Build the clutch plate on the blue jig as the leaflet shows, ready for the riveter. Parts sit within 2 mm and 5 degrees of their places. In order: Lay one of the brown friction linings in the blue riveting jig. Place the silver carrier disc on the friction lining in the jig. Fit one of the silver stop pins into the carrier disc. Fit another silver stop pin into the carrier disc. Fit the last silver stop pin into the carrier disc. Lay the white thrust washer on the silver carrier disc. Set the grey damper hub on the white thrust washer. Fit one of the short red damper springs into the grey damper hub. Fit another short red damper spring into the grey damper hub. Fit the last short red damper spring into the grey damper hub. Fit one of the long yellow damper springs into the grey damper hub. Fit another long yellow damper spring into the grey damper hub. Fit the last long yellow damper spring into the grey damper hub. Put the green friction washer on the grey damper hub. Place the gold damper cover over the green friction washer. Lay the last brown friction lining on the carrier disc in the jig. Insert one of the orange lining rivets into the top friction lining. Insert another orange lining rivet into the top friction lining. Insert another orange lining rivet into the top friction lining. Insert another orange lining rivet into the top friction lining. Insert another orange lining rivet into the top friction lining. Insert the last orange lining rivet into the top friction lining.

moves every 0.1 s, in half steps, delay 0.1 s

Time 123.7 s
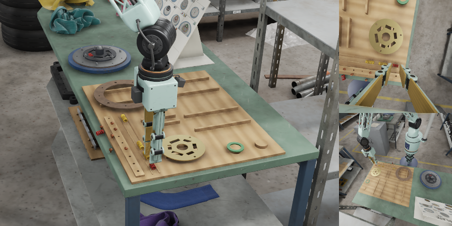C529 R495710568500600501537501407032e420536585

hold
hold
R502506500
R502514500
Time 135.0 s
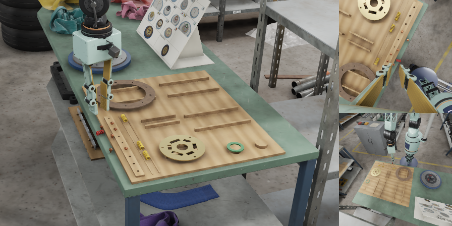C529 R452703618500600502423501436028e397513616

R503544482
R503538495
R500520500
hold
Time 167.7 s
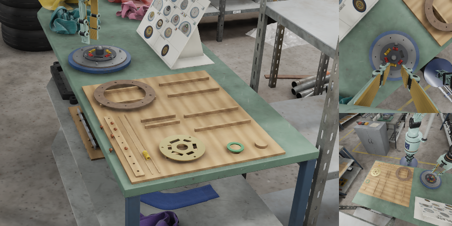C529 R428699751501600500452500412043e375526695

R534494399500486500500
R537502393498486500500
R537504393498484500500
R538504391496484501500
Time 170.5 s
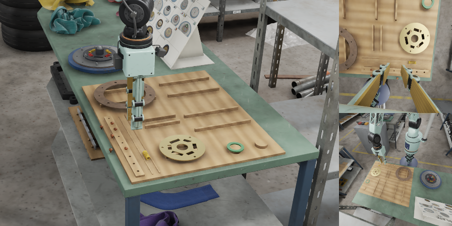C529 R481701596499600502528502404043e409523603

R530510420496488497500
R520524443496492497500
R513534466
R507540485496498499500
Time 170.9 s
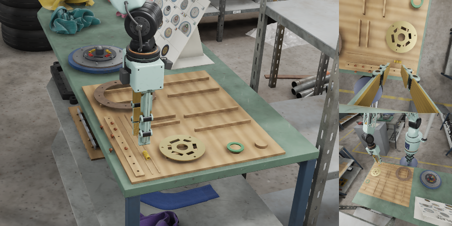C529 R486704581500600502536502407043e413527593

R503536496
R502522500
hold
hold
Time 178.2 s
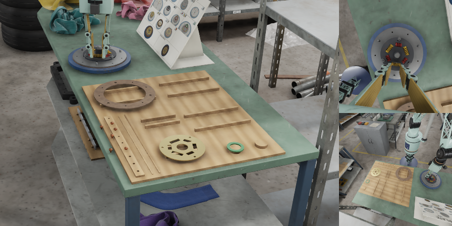C529 R436710738500600500600500498033e386530691

R500512500
hold
R500502500
hold
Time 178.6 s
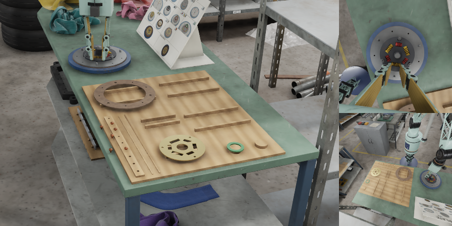C529 R436712738500600500600500499033e386531691

hold
R500500500500500500510
R500500500500500500506
hold
hold
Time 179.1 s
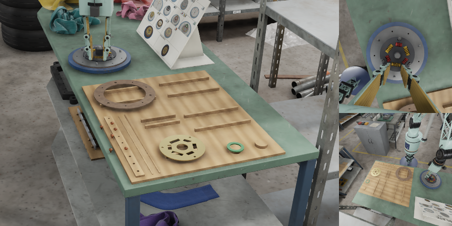C529 R436712738500600500600500499043e386531691

hold
hold
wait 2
R500486500500500500523
R500468498
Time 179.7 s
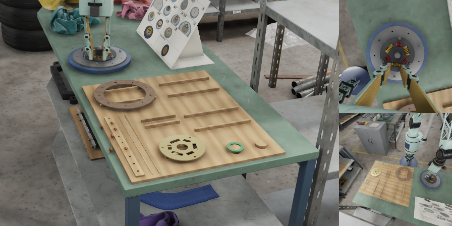C529 R436712738500600500600500499039e386531691

R506446491
R516438481
R532444463
R545460448
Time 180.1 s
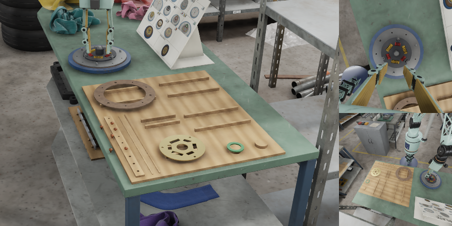C529 R438703736501600500600499499062e383526687

R560482432500502502500
R569496420
R574502413
R574502413
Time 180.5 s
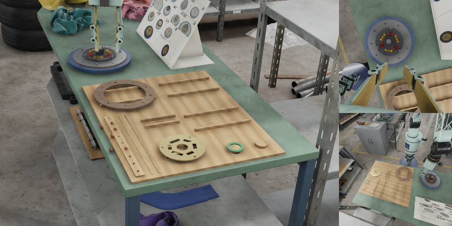C529 R449698723499600501600501498062e388523677

R572502412498502498500
R572504412
R575504411
R574504413
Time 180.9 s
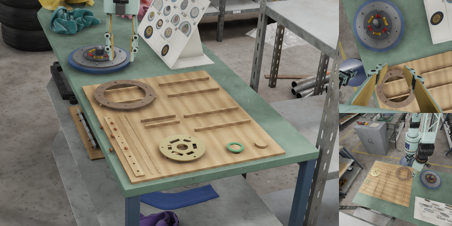C529 R464698705499600501600501497062e397524666

R574502413
R574502413496502497500
R574502413
R572504412
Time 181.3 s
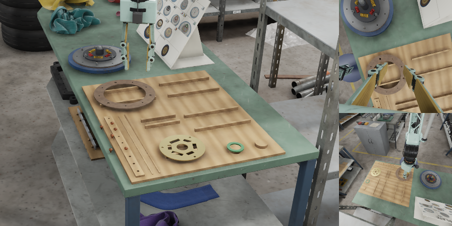C529 R479698687499600501600501497062e406527655

R574502413
R574502413498502498500
R574504413
R574504413
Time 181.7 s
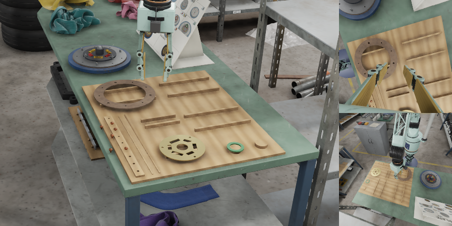C529 R494699669499600501600501496062e414532644

R574502413
R572502412
R574504413
R574504413
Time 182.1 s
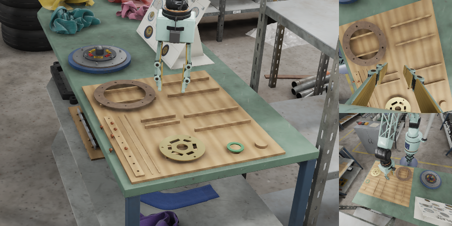C529 R511699648498600501600502496062e424540631

R574504413497502495500
R574504413
R574502415498502498500
R576504413
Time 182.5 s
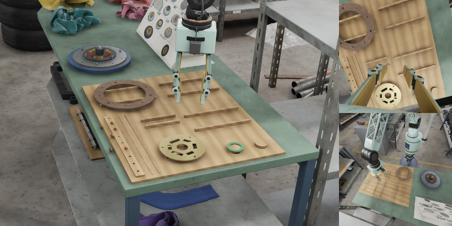C529 R524700632499600501600501495062e430546623

R574504413
R574504413
R574504413497502495500
R574504415
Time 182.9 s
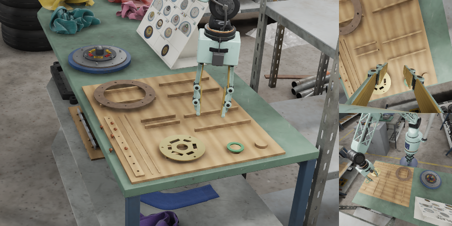C529 R540700614498600501600502495062e439558613

R566506423
R556508436
R539524457
R525536474
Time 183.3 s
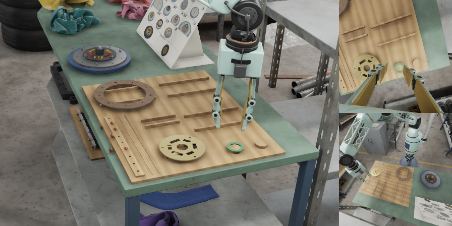C529 R553701598498600501600502494062e446571604

R512542490
R504536499
R500520502
hold
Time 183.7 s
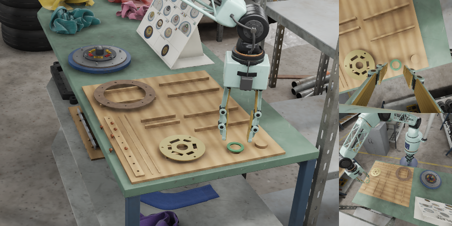C529 R556708594499600500600501494062e449578602

hold
hold
hold
R500508502
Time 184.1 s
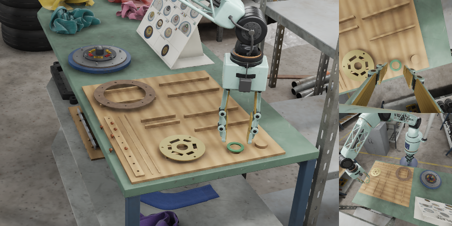C529 R556709595500600500600500494062e449577602

R500518502
R501530504
R502532502
R502526502
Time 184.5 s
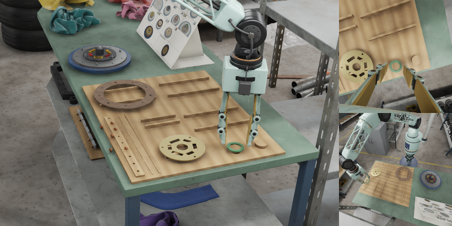C529 R556712595500600500600500494062e450579602

R500516500
R500508500
hold
hold
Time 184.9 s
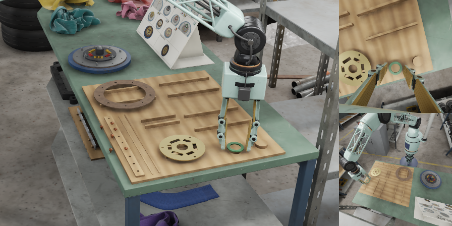C529 R557716595500600500600500494062e451581602

hold
R500500500500500500460
R500500500500500500460
R500500500500500500460
R500500500500500500460
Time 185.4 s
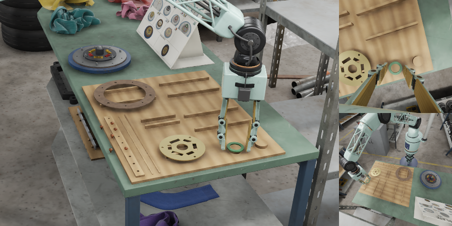C529 R557717595500600500600500494057e450581602

R500500500500500500490
R500500500500500500490
R500500500500500500490
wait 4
R500484500
R497466504
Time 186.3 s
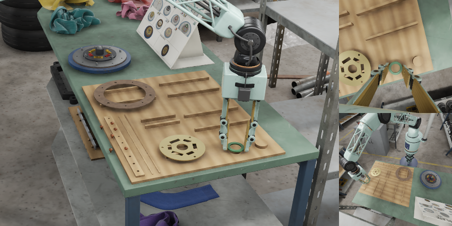C529 R557717595500600500600500494050e450581602

R489444512
R481438523
R467446542
R453462560
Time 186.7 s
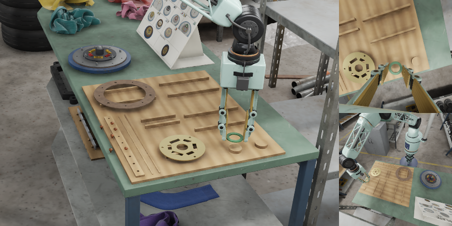C529 R555707598501600500600499494050e447573604

R439480580
R431490590
R428494594
R428496594
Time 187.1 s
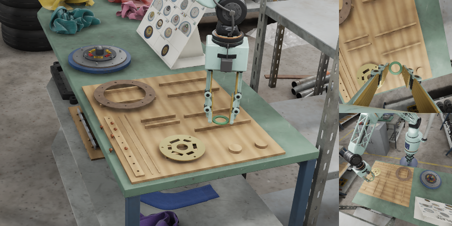C529 R543702613501600499600499494050e439559612

R426496593
R426496593
R426496593
R428496594
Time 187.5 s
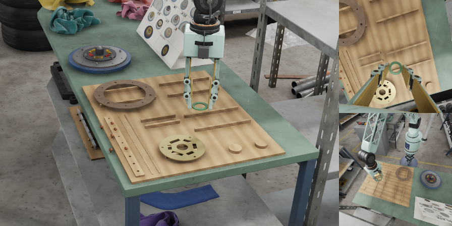C529 R528701632502600499600498493050e432548624

R426498593
R428496594
R426496593
R428496594
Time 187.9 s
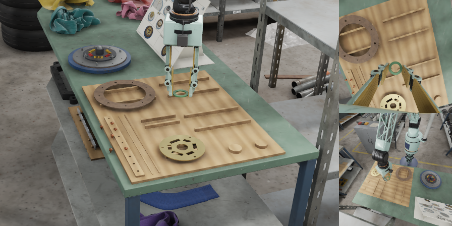C529 R513701651501600499600499494050e424540635

R426498593
R428496594
R428496594
R428496594
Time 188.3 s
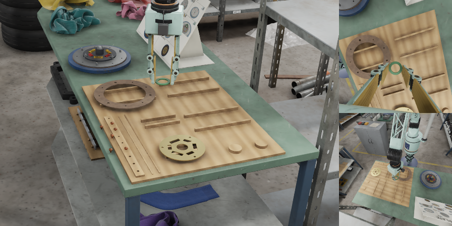C529 R498700671501600499600499494050e415534647

R428496594
R426496593
R428498596
R428498596
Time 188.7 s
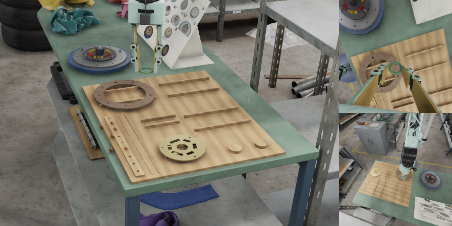C529 R483699690501600499600499494050e407530658

R428496594
R426496593
R426496595
R428496596
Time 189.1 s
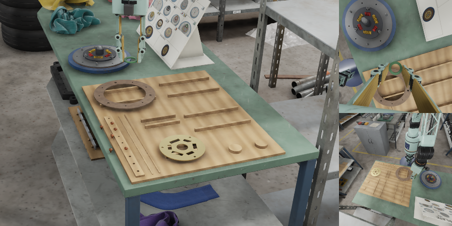C529 R468699709501600499600499494050e398527669

R428498594
R426498593
R426498593
R429496592
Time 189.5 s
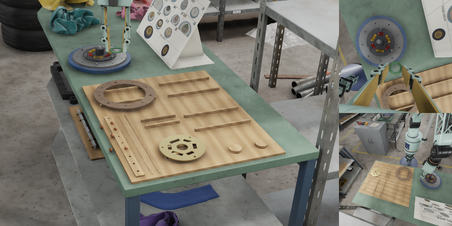C529 R453698729501600499600499494050e390527681

R434498585
R442502574
R461518553
R477532532
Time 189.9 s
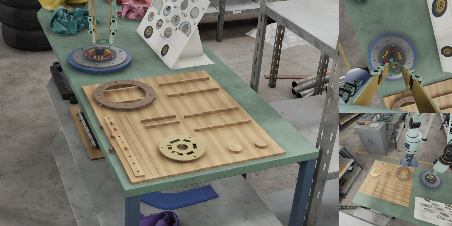C529 R440698746501600498600499494050e381527691

R491542515
R497536504
R502522500
hold
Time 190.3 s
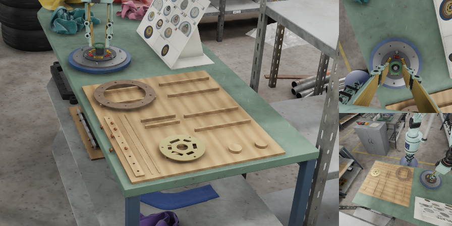C529 R436705751500600499600500494050e382531696

hold
hold
hold
hold
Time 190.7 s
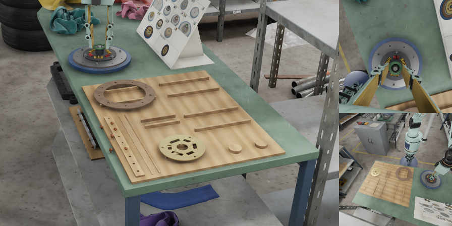C529 R437706751500600500600500494050e383532696

hold
R498504498
R498508498
R498510500
R500508500
R500504500
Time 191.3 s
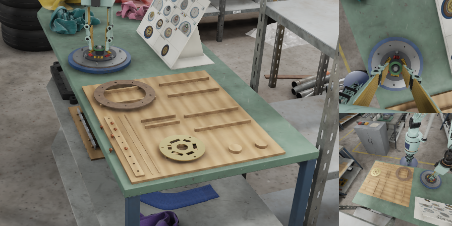C529 R436707751500600500600500494050e383532696

R500502500
hold
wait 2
R500506500
R500512500
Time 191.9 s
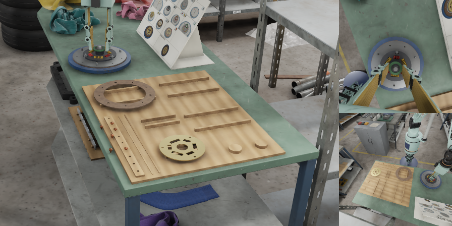C529 R436708751500600500600500494050e384533697

R500514500
R500512500
hold
R500504500
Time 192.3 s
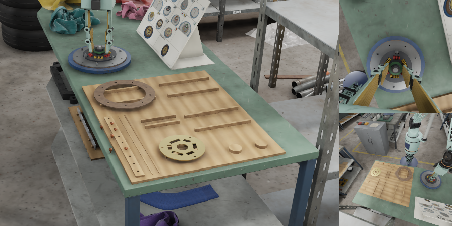C529 R436710751500600500600500494050e384534697

hold
hold
R500500500500500500512
hold
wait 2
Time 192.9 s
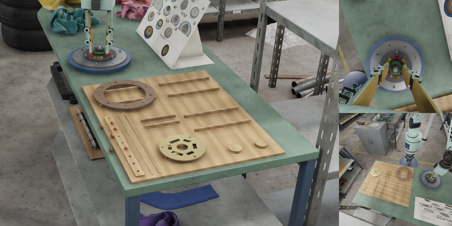C529 R436711751500600500600500494054e385534698

hold
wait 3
R500486500500500500540
R501470496500500500540
R505450487500502500540
